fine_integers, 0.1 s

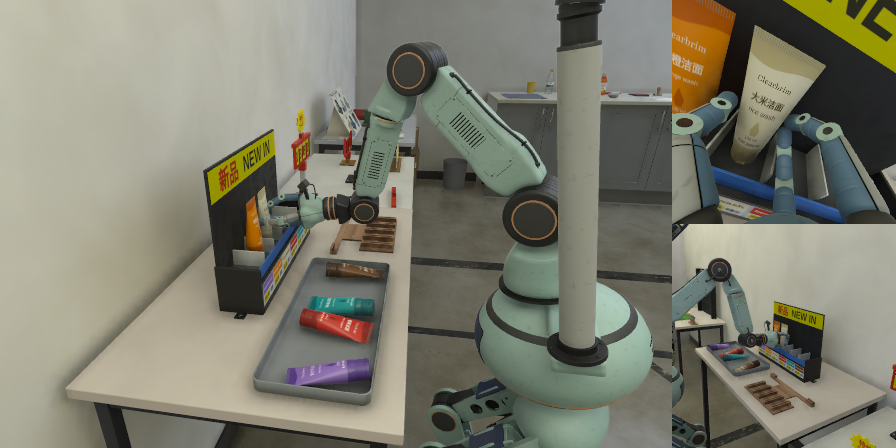R 590 1 155, 95 27 -13, 27 -96 -7, 41, tips 0 -66 147, 8 5 147, -9 5 147. Base. Camera 29 900 567, 35 -85 -39, -93 -38 -1
59034,108,15473,-21904,-2280,-19050,4124,0,-6634,14676,794,482,14690,-868,544,14684,0,0,0

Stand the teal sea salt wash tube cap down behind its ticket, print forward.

58536,-161,15642,-21903,-2278,-19051,4129,0,-6642,14669,723,475,14684,-856,535,14685,-11,-1,-3
